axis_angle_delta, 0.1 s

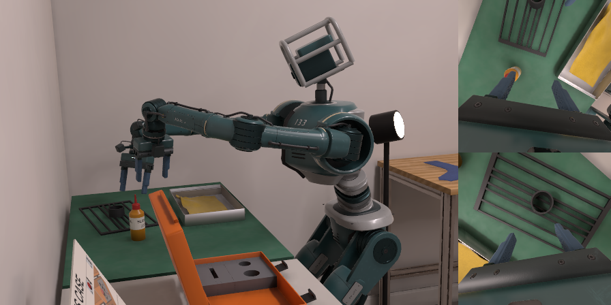R 636 -212 84, 21 22 -95, 78 -63 3, 80. L 589 34 182, 8 -22 -97, -95 -30 -1, 75. Base. Camera 729 1754 569, -21 -96 -19, -97 22 -4

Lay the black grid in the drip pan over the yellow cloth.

right position: 4.2 1.7 0.3; rotation: 0.37 -0.22 -0.90 10.5
left position: 3.8 2.6 0.3; rotation: -0.63 -0.16 0.76 6.6
base: 0.0 0.0 0.0
